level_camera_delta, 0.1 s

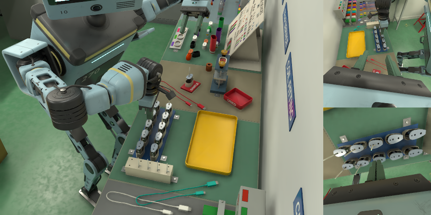R -45 829 864, -1 100 1, -24 1 -97, 1. L 106 627 1131, -29 61 -74, -84 20 50, 50. Base. Camera 1720, 0 67 74, 100 0 0

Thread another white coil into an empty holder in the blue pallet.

R500507500500500500499 L500500500 B500500500
